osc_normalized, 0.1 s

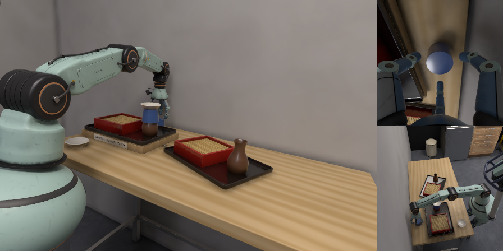R 648 198 80, 0 0 -100, 87 -50 0, 85, tips 0 -51 147, 44 25 146, -44 25 146. Base. Camera -282 -651 355, 80 55 -25, 58 -81 8

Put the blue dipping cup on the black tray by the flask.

[0.000, -0.001, -0.060, 0.000, 0.000, 0.000, 0.13, 0.000, 0.000, 0.000, 0.000, 0.000, 0.000, 0.000, 0.000, 0.000, 0.000, 0.000, 0.000]
